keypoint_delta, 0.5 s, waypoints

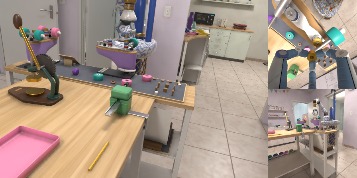R -20 206 1251, 0 100 0, 100 0 -1, 21, tips 0 -20 132, 16 9 132, -16 9 132. Base. Camera 1246, 4 39 92, 100 -10 0

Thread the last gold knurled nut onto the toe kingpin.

R410493557517499489485499508t500512493i485490488m515491489 B500501500
